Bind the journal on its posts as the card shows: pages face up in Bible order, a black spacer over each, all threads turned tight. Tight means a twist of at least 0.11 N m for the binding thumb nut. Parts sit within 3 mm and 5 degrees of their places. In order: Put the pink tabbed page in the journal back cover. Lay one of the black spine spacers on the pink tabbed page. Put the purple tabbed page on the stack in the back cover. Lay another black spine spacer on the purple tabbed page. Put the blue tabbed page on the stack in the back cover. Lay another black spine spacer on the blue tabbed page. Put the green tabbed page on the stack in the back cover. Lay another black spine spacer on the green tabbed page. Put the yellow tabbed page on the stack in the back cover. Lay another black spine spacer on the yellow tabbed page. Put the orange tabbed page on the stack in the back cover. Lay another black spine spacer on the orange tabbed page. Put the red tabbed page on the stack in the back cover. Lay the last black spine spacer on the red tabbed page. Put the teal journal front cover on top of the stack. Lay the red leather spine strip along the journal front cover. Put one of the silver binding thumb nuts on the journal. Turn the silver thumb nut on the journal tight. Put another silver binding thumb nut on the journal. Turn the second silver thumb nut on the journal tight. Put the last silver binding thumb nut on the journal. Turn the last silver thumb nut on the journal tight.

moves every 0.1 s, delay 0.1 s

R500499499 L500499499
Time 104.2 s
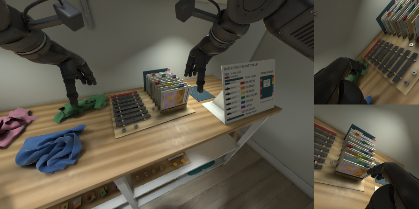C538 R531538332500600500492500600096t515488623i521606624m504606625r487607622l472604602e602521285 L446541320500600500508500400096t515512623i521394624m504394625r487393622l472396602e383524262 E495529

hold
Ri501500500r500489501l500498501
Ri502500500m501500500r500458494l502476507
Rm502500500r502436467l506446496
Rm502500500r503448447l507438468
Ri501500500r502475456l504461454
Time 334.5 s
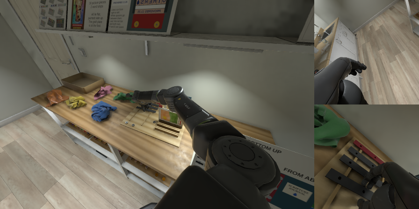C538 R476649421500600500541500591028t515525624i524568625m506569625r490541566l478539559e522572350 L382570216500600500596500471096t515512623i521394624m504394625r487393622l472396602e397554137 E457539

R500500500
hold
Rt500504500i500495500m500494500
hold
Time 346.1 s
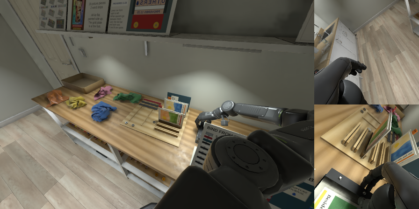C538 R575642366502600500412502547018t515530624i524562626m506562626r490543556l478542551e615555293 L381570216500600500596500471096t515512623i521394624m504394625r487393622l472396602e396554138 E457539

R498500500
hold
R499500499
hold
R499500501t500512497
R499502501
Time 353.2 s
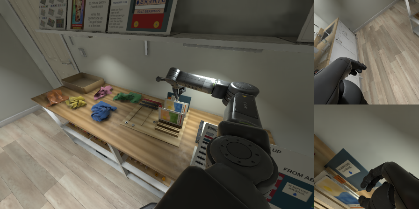C538 R537607406516599495541498591014t515532624i523561625m506561625r490540566l479539559e583560339 L381569216500600500596500471096t515512623i521394624m504394625r487393622l472396602e397554137 E457539

R500521500500501499500
R499521500
R499519500
R499514500
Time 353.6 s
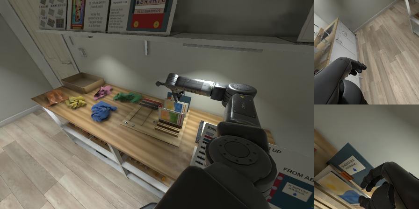C538 R537615406517598495542498591014t515532624i523561625m506561625r490540566l479539559e582561339 L381569216500600500596500471096t515512623i521394624m504394625r487393622l472396602e397554137 E457539

R500509500
hold
hold
R499500500
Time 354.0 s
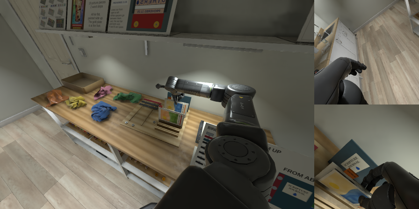C538 R537618406517598495542498591014t515532624i523561625m506561625r490540566l479539559e582562339 L381569216500600500596500471096t515512623i521394624m504394625r487393622l472396602e397554137 E457539

Rt500504500i500496500m500496500
hold
Rt500504500m500495500
Rt500504500i500496500m500495500
Rt500504500i500496500m500495500
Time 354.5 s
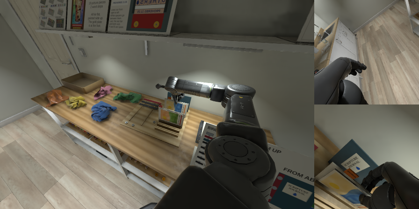C538 R537618406517598495542498591006t515536624i524558625m506557625r490540566l479539559e582562339 L381569216500600500596500471096t515512623i521394624m504394625r487393622l472396602e397554137 E457539

Rt500504500i500496500m500501500
Rt500501500i500499500m500499499
Rt501508497i499497498m500495497r500500499l500500499
Rt501515494i498493497m499491496r500500497l501500497
Rt502519492i498490496m499489495
Rt502517493r500500497
